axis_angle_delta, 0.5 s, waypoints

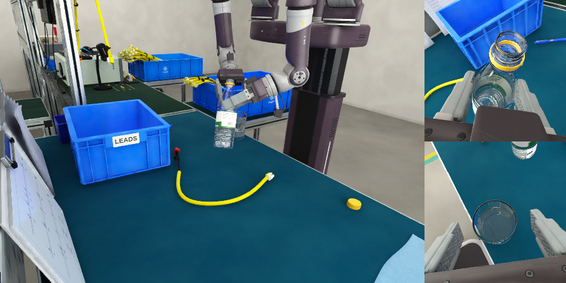R 357 5 141, 26 64 -72, 93 -37 1, 94. L 490 141 172, 75 -48 -46, -66 -65 -38, 58. Camera 1021 817 425, -53 -75 -40, -83 56 3

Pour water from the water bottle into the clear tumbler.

right position: 0.3 2.2 -6.0
left position: 0.0 0.0 0.0; rotation: 0.22 -0.98 -0.03 0.1; gripper: 4.5
